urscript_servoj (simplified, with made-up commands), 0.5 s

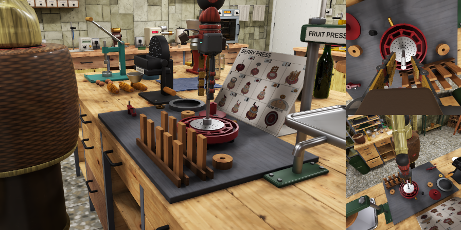R joints 33 28 31 87 0 33 -11, 525 -316 1002, 0 0 -100, -38 -93 0, 42. Torso joints 403. Base. Camera -98 -1048 1234, 53 79 -31, 83 -56 0
servoj([0.5698, 0.4974, 0.5493, 1.5190, -0.0007, 0.5714, -0.1841])
rq_move(174)
set_torso([0.403])
set_base([0.000, 0.000, 0.0000])

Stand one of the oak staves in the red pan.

servoj([0.5994, 0.3203, 0.5446, 1.6522, 0.0005, 0.6200, 0.3561])
rq_move(203)
set_base([0.000, 0.000, 0.0001])
